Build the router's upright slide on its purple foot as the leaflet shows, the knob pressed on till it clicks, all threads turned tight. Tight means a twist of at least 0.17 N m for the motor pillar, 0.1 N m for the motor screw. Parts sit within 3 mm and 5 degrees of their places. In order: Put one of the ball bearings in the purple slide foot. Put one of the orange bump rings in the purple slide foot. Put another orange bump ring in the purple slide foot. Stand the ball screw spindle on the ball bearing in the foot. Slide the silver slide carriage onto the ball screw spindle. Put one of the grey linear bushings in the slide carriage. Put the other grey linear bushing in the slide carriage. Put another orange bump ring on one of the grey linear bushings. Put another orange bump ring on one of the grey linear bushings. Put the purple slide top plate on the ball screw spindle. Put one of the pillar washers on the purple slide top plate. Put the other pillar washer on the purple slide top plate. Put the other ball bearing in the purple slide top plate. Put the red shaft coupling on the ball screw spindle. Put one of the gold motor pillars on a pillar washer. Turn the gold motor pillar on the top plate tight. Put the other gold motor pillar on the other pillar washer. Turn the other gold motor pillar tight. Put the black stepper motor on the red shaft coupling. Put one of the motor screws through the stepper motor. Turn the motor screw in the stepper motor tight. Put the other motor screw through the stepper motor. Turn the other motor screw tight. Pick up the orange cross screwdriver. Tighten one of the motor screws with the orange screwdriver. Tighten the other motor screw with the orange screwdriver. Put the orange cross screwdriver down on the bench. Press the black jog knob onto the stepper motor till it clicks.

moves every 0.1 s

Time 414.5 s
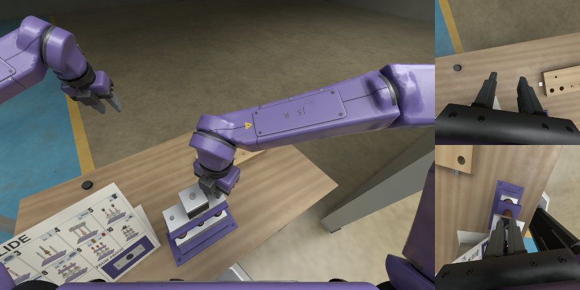C550 R502608300500600501577500436010e580525289 L420582358494594534599500517038e380548269 E500550

R498500498500581501500
R498499498500581501500
R498499498500577501500
R498499499499558501500
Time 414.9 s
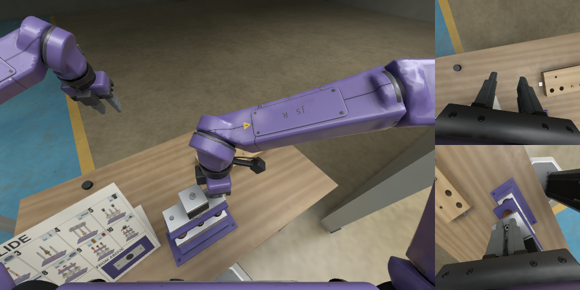C550 R502608300500600501505501400010e578521286 L420582358494594534599500517038e380548269 E500550

hold
R498499499500516500500
hold
hold
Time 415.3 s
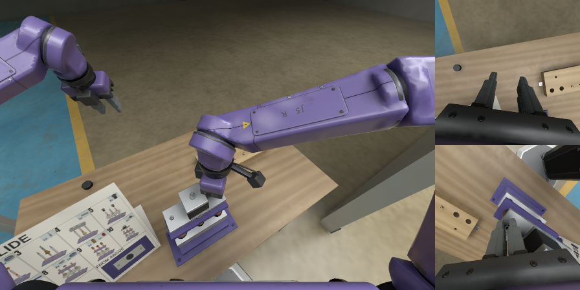C550 R502608300500600501475501403009e577520285 L420582358494594534599500517038e380548269 E500550

hold
hold
R498499499500500501510
R498499499500500501507
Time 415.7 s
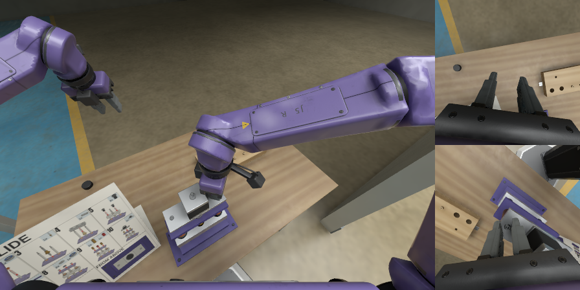C550 R502608300500600501475501403019e578520285 L420582358494594534599500517038e380548269 E500550

hold
hold
R501500500500497500500
R501500500500478500500
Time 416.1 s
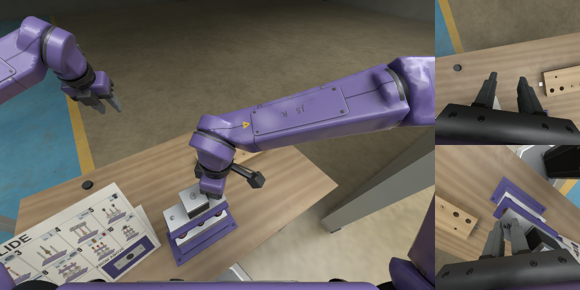C550 R502608300500600501476500403016e578520285 L420582358494594534599500517038e381548269 E500550

R500500500500457500500
R500500500500438499500
R500500500500429499500
R500500500500425500500e504509507
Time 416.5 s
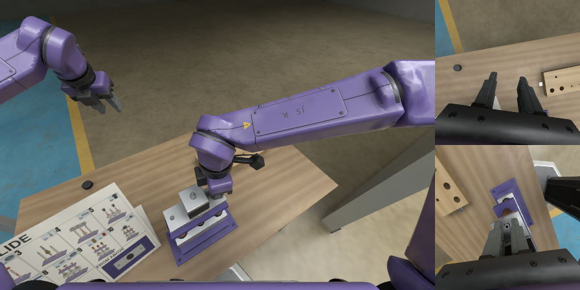C550 R502608300500600500534500406016e579523287 L420582358494594534599500517038e381548269 E500550

R500500500500424500500
R500500500500424500500
R500500500500424500500
R501500500500424499500
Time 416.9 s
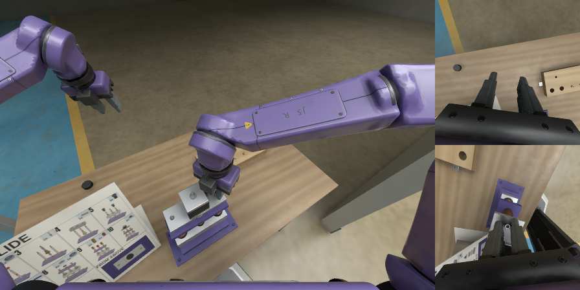C550 R502608300500600500591500458016e581525289 L420582358494594534599500517038e381548269 E500550

R500499500500423500500
R501500500500423500500
R500500500500423500500
R500500500500423500500
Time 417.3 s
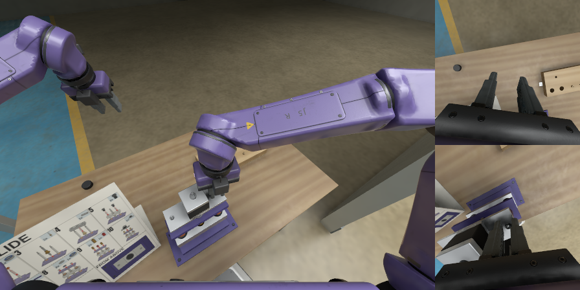C550 R502608300500600500594500535016e582528291 L420582358494594534599500517038e381548269 E500550

R500500500500424500500
R500500500500424500500e502504503
R500500500500424500500
R501499499500423500500
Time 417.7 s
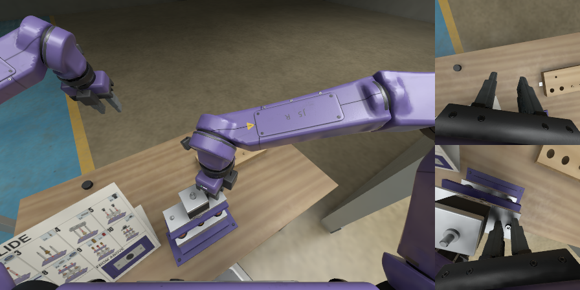C550 R502608300500600500541500591016e583530293 L420582358494594534599500517038e381548269 E500550

R500499499500423500500
R500499500500423500500
R500500500500424500500
R500500500500424500500
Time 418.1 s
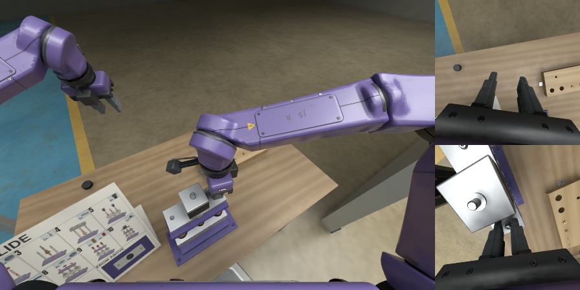C550 R502608300500600500464500593016e583531294 L420582358494594534599500517038e381548269 E500550

R501500500500424500500
R501500500500423500500
R501500500500423500500
R500500500500423499500
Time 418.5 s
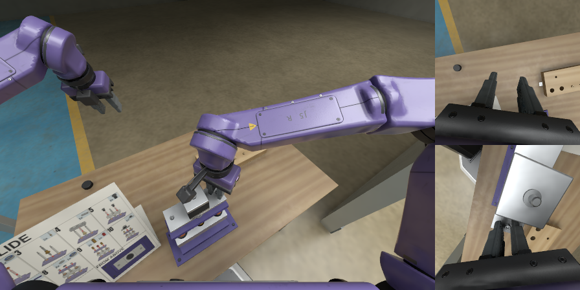C550 R502608300500600500408500540016e584533295 L420582358494594534599500517038e381548269 E500550

R500500500500423499500e499500500
R500500500500424499500
R500500500500424500500
R500499500500424500500
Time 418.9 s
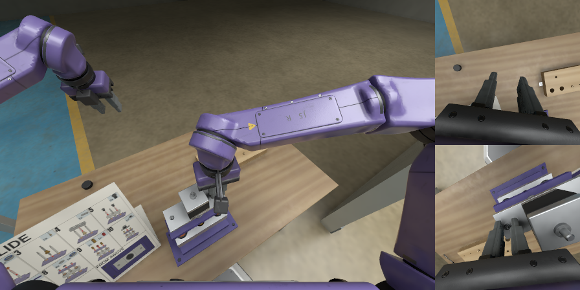C550 R502608300500600500407500463016e584533295 L420582358494594534599500517038e381548269 E500550

R500499500500427500500
R500500500500445500500
hold
R500500500500485500500
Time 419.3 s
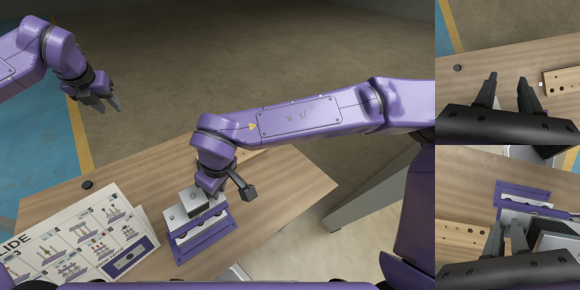C550 R502607300500600500440500420016e584534295 L420582358494594534599500517038e381548269 E500550

R500500500500495500490
hold
hold
hold
R500500499500504500497
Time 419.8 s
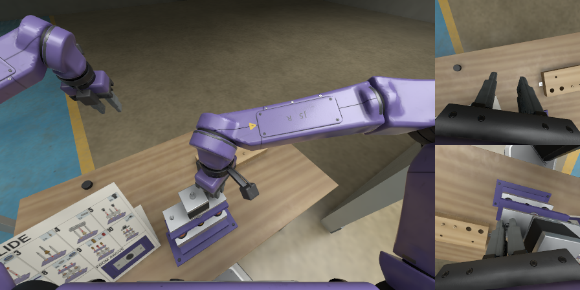C550 R502607300500600500443500418009e584534295 L420582358494594534599500517038e381548269 E500550

R500500499500523500500
R500500499500546500500
R500500499500565500500
R500500499500575500500e498495498
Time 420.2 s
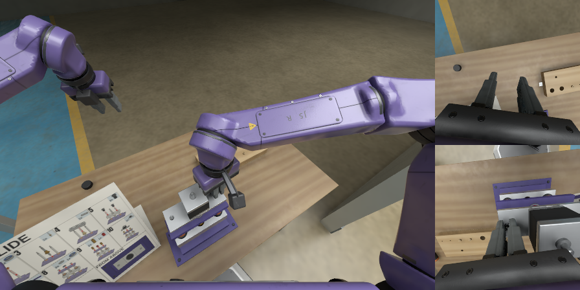C550 R502607300500600500413500450009e584534295 L420582358494594534599500517038e381548269 E500550

R500500499500579500500
R500500499500580500500
R500500499500580501500
R500500499500580501500
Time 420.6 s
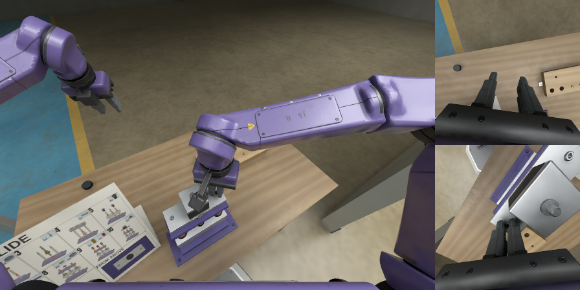C550 R502608300500600500404500530009e584533295 L420582358494594534599500517038e381548269 E500550

R500500499500581501500
R499500499500581500500
R499500499500581500500e497494496
R499500499500581500500
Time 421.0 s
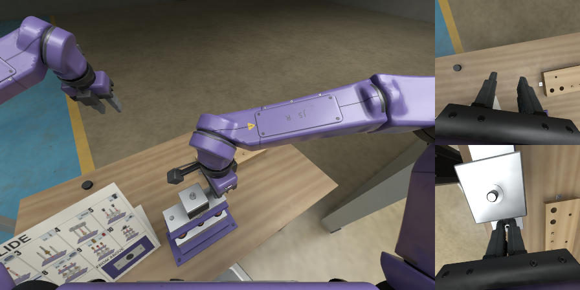C550 R502608300500600500458500591009e583532294 L420582358494594534599500517038e380548269 E500550

R499500499500581501500
R499500499500581501500
R499500499500580501500
R499500499500580500500
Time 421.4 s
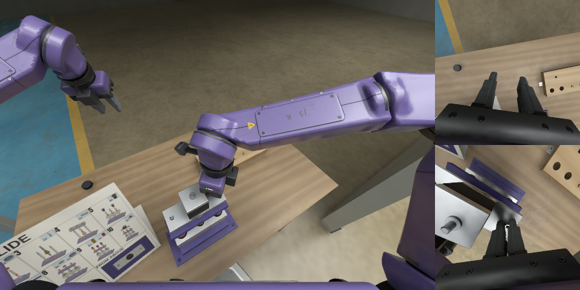C550 R502608300500600500539500592009e583530293 L420582358494594534599500517038e380548269 E500550

R499500499500580500500e497492495
R499500499500581500500
R499500499500581500500
R499500499500581500500
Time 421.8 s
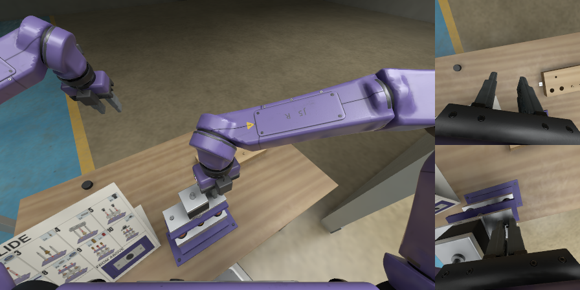C550 R502608300500600500594500534009e582528291 L420582358494594534599500517038e381548269 E500550

R499500499500581500500
R500500499500581500500
R500500499500581500500e496490492
R500500499500580500500
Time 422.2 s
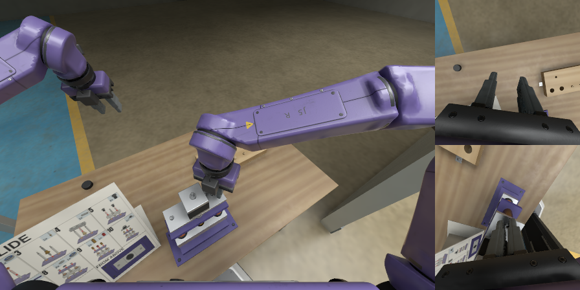C550 R502608300500600500588500453009e581526290 L420582358494594534599500517038e381548269 E500550

R500500499500580500500
R500500499500581500500
R500500499500581500500
R500500499500577500500
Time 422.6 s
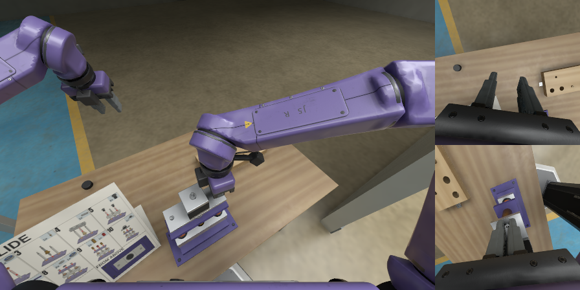C550 R502608300500600500524500403009e580523287 L420582358494594534599500517038e381548269 E500550

R500500499500557500500
R500500499500535500500
hold
hold
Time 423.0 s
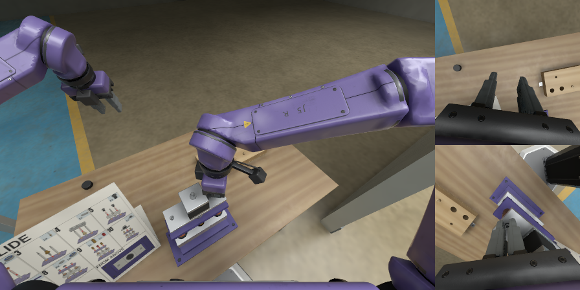C550 R502608300500600500485500401009e579521286 L420582358494594534599500517038e381548269 E500550

hold
hold
R500500499500500500508
hold
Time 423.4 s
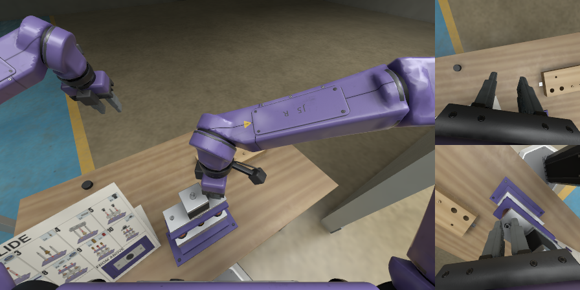C550 R502608300500600500484500401017e579521286 L420582358494594534599500517038e381548269 E500550

hold
R500500500500499500500
R500500500500495500500
R500500500500476500500
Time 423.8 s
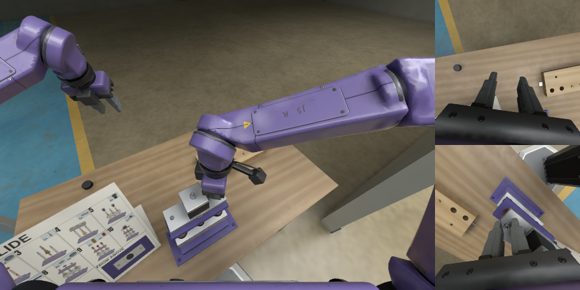C550 R502608300500600500485500401017e579521286 L420582358494594534599500517038e381548269 E500550

R500500500500454500500
R500500500500435500500e504507507
R500500500500425500500
R500500500500421500500
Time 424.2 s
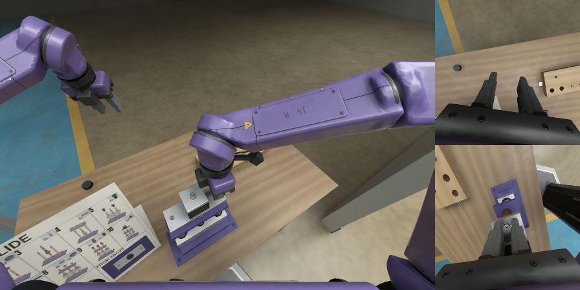C550 R502608300500600500537500407017e580523288 L420582358494594534599500517038e381548269 E500550

R500500500500420500500
R500500500500420500500
R501500500500419500500
R500500500500419500500
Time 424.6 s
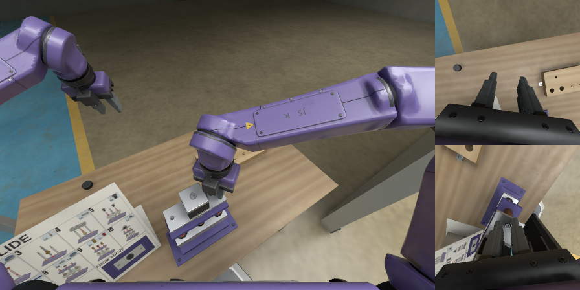C550 R502608300500600500597500474017e581527290 L420582358494594534599500517038e381548269 E500550

R501500500500419500500
R500500500500419500500
R500499500500419500500
R500500500500419500500e501504502
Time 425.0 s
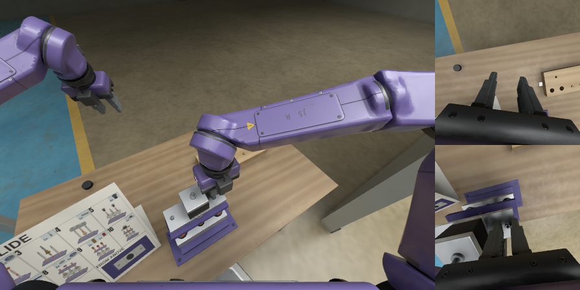C550 R502608300500600500584500555017e583529292 L420582358494594534599500517038e381548269 E500550

R500500500501419500500
R500500500500420500500
R500500500500420500500
R500500500500420500500
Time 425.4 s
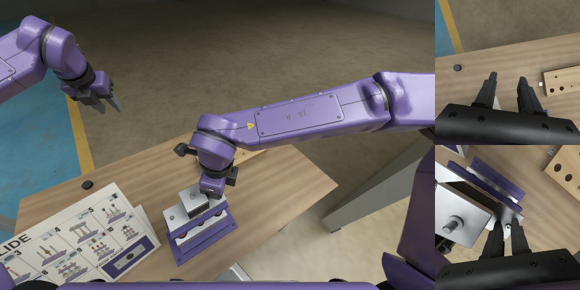C550 R502608300500600500516500599017e583530293 L420582358494594534599500517038e381548269 E500550

R500500500500419500500
R500500500500419500500
R500500499500419500500
R500500500500419500500
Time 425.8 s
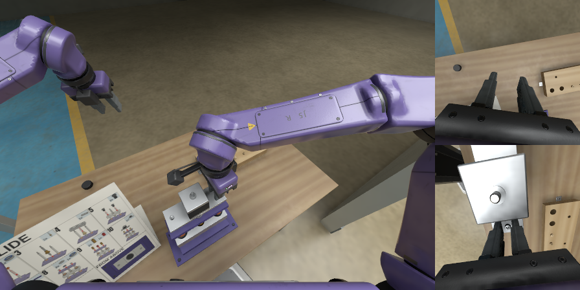C550 R502608300500600500438500578017e584532294 L420582358494594534599500517038e381548269 E500550

R500500500500419500500
R501500500500419499500
R501500500500419499500
R500500500500419499500e500500501
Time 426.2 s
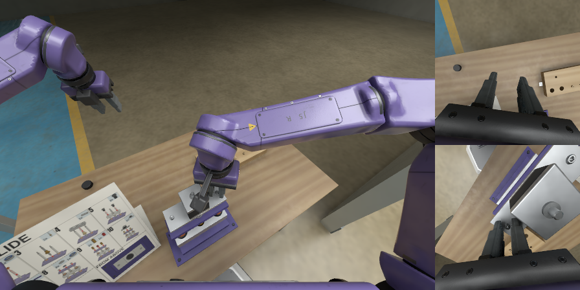C550 R502608300500600500400500506017e584534295 L420582358494594534599500517038e381548269 E500550

R500500500500419500500
R500500500500419500500
R500500500500423500500
R500500499500443500500
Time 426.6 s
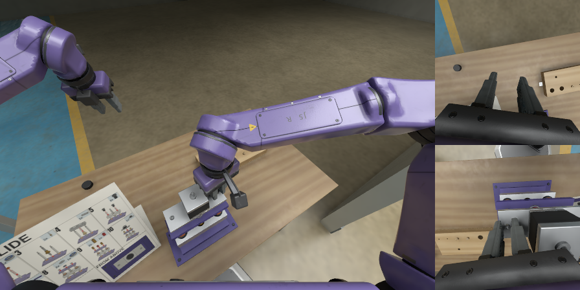C550 R502608300500600500427500431017e584534295 L420582358494594534599500517038e381548269 E500550

R500500499500465500500
hold
R500500500500495500490
hold
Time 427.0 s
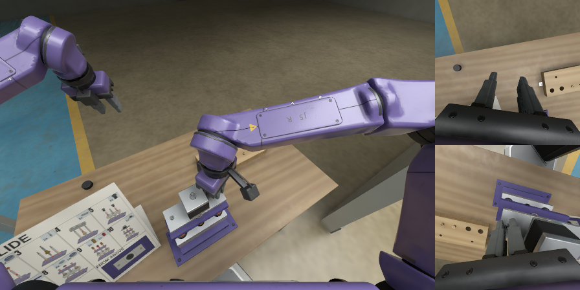C550 R502608300500600500443500418010e584535295 L420582358494594534599500517038e381548269 E500550

hold
hold
R500500499500504500496
R500500499500523500500
R500500499500546500500
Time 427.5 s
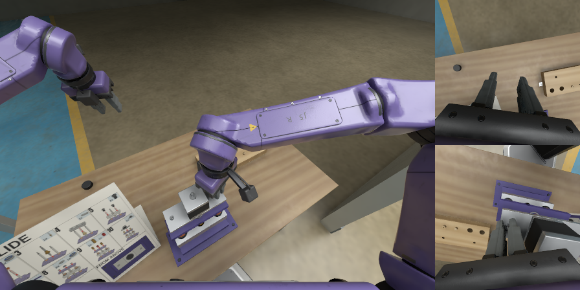C550 R502608300500600500436500424009e584535295 L420582358494594534599500517038e381548269 E500550

R500500499500565500500
R500500499500575500500e498495497
R500500499500578500500
R500500499500580500500
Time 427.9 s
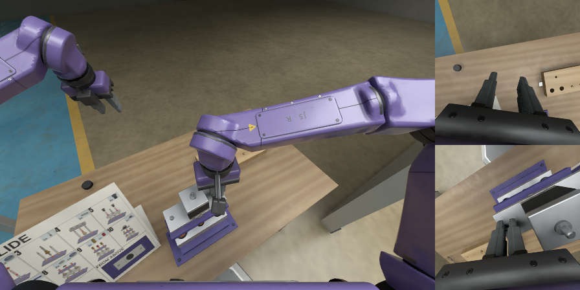C550 R502608300500600501401500488009e584534295 L420582358494594534599500517038e381548269 E500550

R500500499500580500500
R500500499500581501500
R500500499500581501500
R500500499500581501500
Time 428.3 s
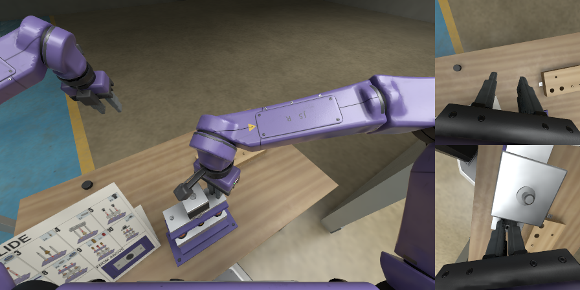C550 R502608300500600501424500565009e584533294 L420582358494594534599500517038e381548269 E500550

R500500499500581500500
R500500499500581500500e498494496
R500500499500581500500
R500500499500580501500
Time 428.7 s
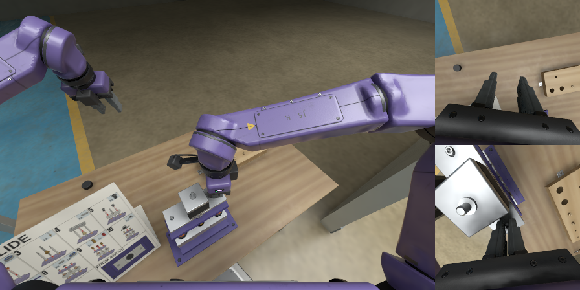C550 R502608300500600500497500600009e583531294 L420582358494594534599500517038e381548269 E500550

R500500499500580501500
R500500499500580501500
R500500499500581500500
R500500499500581500500e496491495
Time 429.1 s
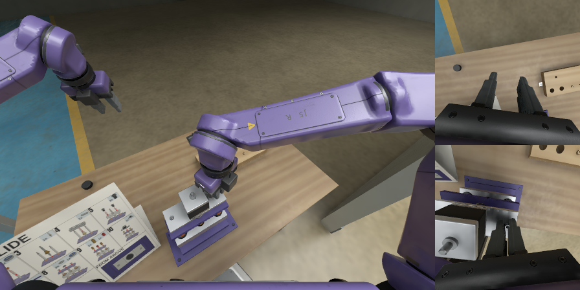C550 R502608300500600500572500570009e583530293 L420582358494594534599500517038e381548269 E500550

R500500499500581500500
R500500499500581500500
R500500499500581500500
R500500499500581500500
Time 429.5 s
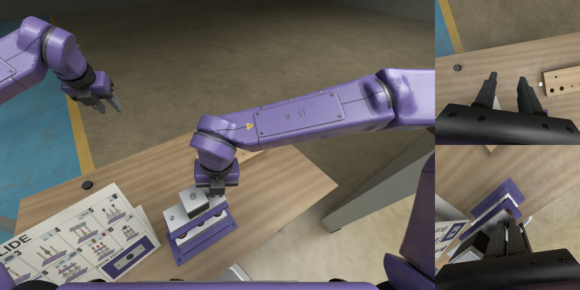C550 R502608300500600500600500493009e582528291 L420582358494594534599500517038e381548269 E500550

R500500499500581500500
R500500499500580501500e496491492
R500500499500580501500
R500500499500581500500
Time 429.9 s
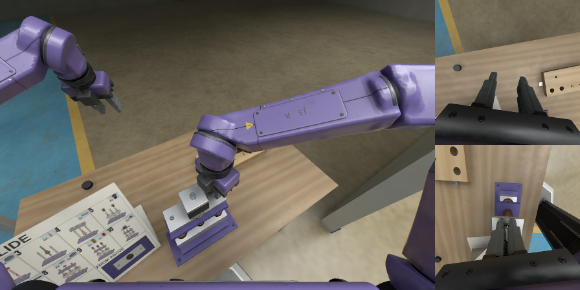C550 R502608300500600501570501429009e581525289 L420582358494594534599500517038e381548269 E500550

R500500499500581500504
R500500499500577500500
R499500499500557500500
R500500499500535500500
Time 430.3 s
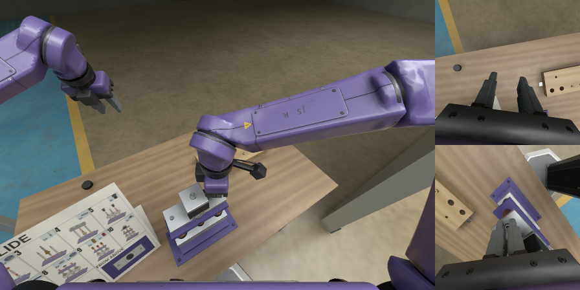C550 R502608300500600501494501400009e579522287 L420582358494594534599500517038e381548269 E500550

hold
hold
hold
hold
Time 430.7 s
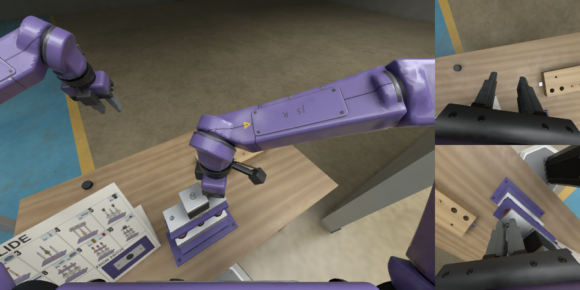C550 R502608300500600501484501401009e579522286 L420582358494594534599500517038e381548269 E500550

hold
hold
R499500499500499500510
R499500499500499500508
hold
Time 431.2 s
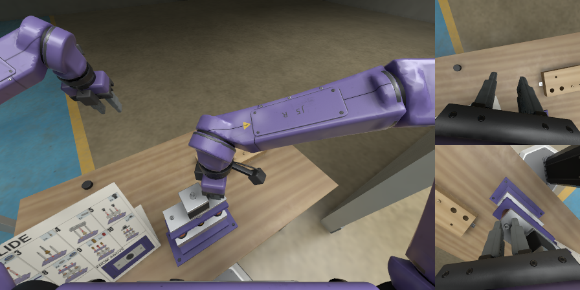C550 R502608300500600501485501401017e579522286 L420582358494594534599500517038e381548269 E500550

hold
R501500500500487500500
R501500500500465500500
R501500500500444500500
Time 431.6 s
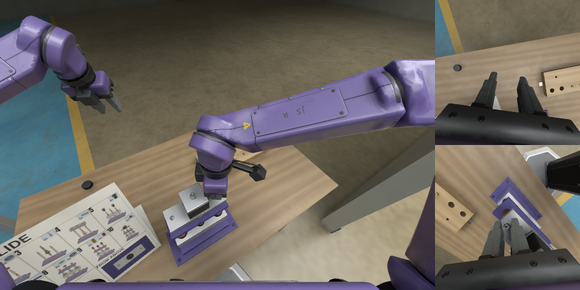C550 R502608300500600501495501400017e579522287 L420582358494594534599500517038e381548269 E500550

R500500500499429500500
R500500500499423500500e504509507
R500500500500420500500
R500500500500420500500
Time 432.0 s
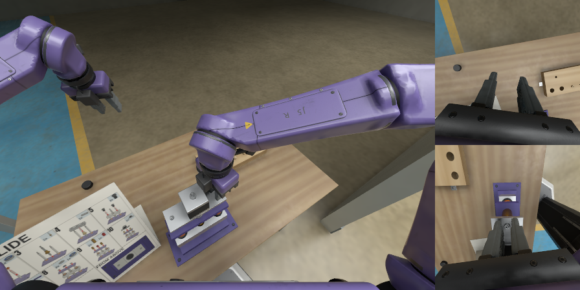C550 R502608300500600500572500430017e581525289 L420582358494594534599500517038e381548269 E500550

R500499500500419500500
R500499500500419500500
R500500500500419500500
R500500500500419500500
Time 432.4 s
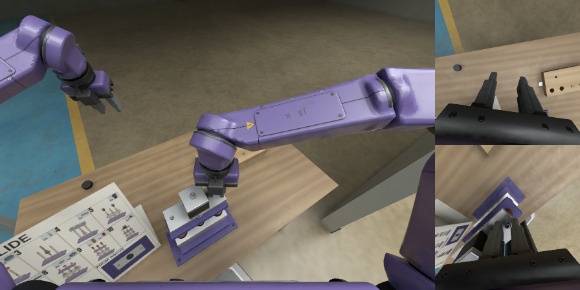C550 R502608300500600500600500506017e582528291 L420582358494594534599500517038e381548269 E500550

R500500500500419500500
R500500500500419500500
R500500500500419500500e502504503
R500500500500420500500
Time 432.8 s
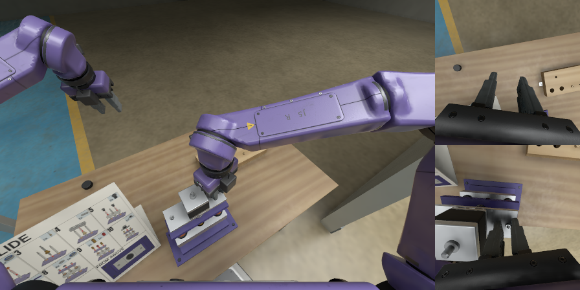C550 R502608300500600500562500578017e583530293 L420582358494594534599500517038e381548269 E500550

R500500500500420500500
R500500500500419500500
R500500500500419500500
R501500500500419500500
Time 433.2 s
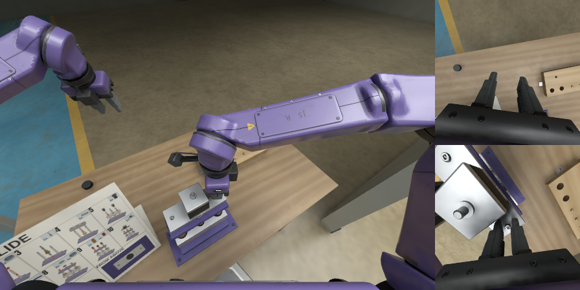C550 R502608300500600500484500599017e583531294 L420582358494594534599500517038e381548269 E500550

R501500500500419500500
R500500500500419500500
R500500499500419500500
R500500499500419500500
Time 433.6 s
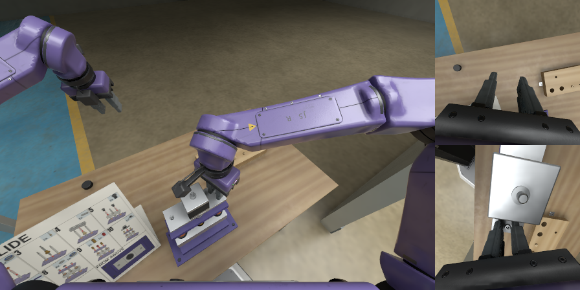C550 R502608300500600500422500563017e584533295 L420582358494594534599500517038e381548269 E500550

R500500500500419499500
R500500500500419499500e499500501
R500500500500420499500
R500500500500420500500
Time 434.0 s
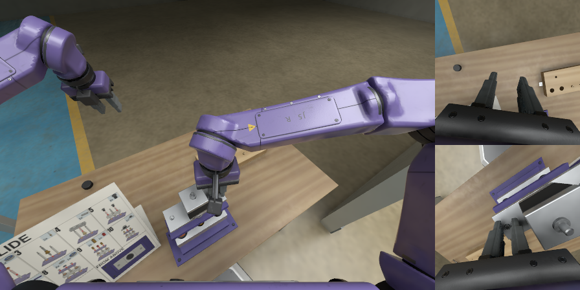C550 R502608300500600500403500475017e584534295 L420582358494594534599500517038e381548269 E500550

R500500500500419500500
R500500500500431500500
R500500500500453500500
hold
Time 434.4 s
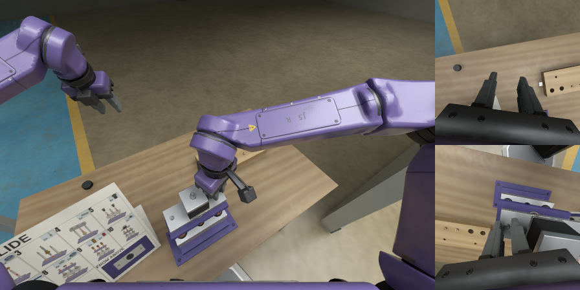C550 R502608300500600500440500420017e584535296 L420582358494594534599500517038e381548269 E500550

hold
R500499500500497500490
hold
R500500499500500500500
hold
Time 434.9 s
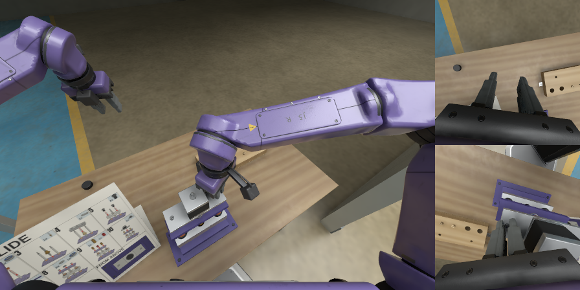C550 R502608300500600500444500417009e584535296 L420582358494594534599500517038e381548269 E500550

R500500499500513500497
R500500499500535500497
R500500499500557500497
R500500499500571500497
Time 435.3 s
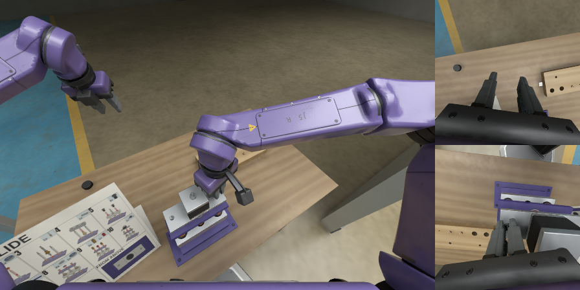C550 R502608300500600501425500434009e584535296 L420582358494594534599500517038e381548269 E500550

R500500499500577500497e499496497
R500500499500579501497
R500500499500580501497
R500500499500581501497
